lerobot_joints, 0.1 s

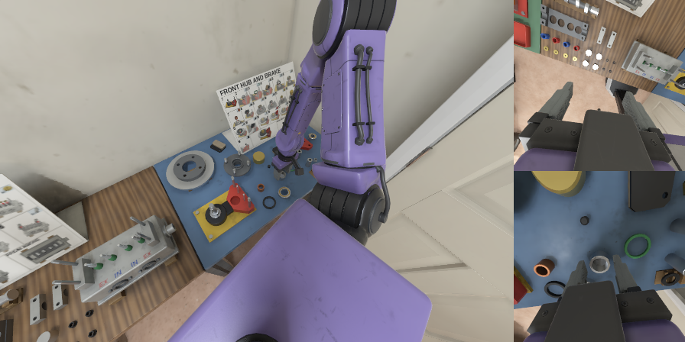R joints 146 27 -28 130 -21 -10 -3, 305 -419 31, 0 0 -100, -16 -99 0, 50. L joints 167 -7 -37 99 40 -89 -13, 420 429 379, 0 0 -100, 0 -100 0, 94. Torso joints 755. Base. Head -46 56. Camera 99 -51 659, 39 -40 -83, -72 -70 0
{"right_j1.pos": 146.3, "right_j2.pos": 26.5, "right_j3.pos": -28.5, "right_j4.pos": 130.3, "right_j5.pos": -21.5, "right_j6.pos": -9.9, "right_j7.pos": -2.5, "right_grip.pos": 53, "left_j1.pos": 167.0, "left_j2.pos": -7.2, "left_j3.pos": -36.7, "left_j4.pos": 99.3, "left_j5.pos": 40.1, "left_j6.pos": -89.0, "left_j7.pos": -12.7, "left_grip.pos": 100, "t1.pos": 755.2, "forward.pos": 0.0, "left.pos": 0.0, "turn_left.pos": 0.0, "pan.pos": -45.8, "tilt.pos": 56.2}

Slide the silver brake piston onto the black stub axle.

{"right_j1.pos": 146.3, "right_j2.pos": 26.5, "right_j3.pos": -28.5, "right_j4.pos": 130.2, "right_j5.pos": -21.2, "right_j6.pos": -9.8, "right_j7.pos": -2.3, "right_grip.pos": 11, "left_j1.pos": 167.0, "left_j2.pos": -7.2, "left_j3.pos": -36.7, "left_j4.pos": 99.3, "left_j5.pos": 40.1, "left_j6.pos": -89.0, "left_j7.pos": -12.7, "left_grip.pos": 100, "t1.pos": 755.2, "forward.pos": 0.0, "left.pos": 0.0, "turn_left.pos": 0.0, "pan.pos": -45.7, "tilt.pos": 56.2}
